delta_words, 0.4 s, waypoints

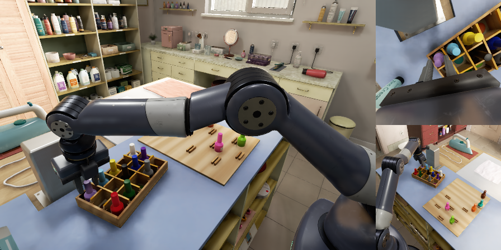R -254 416 388, -15 98 15, 69 0 72, 29. Base. Camera 492, 1 51 86, 100 -2 0

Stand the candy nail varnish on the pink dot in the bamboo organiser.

R up 8 tipaway 0 open 2 B500500500
